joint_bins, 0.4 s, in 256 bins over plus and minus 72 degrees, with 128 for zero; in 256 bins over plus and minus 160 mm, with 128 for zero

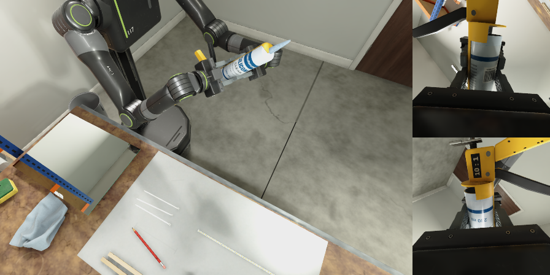R joints 33 14 106 73 -77 6, 582 -64 1072, 35 90 -25, -66 43 62, 50. L joints 55 -1 47 111 -94 -39, 598 -70 1094, -35 -90 25, 66 -42 -61, 50. Torso joints 698. Camera 818 -630 1612, -27 46 -85, 87 50 -1

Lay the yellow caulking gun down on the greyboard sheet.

128 128 128 128 128 128 23 128 128 128 128 128 128 166 128
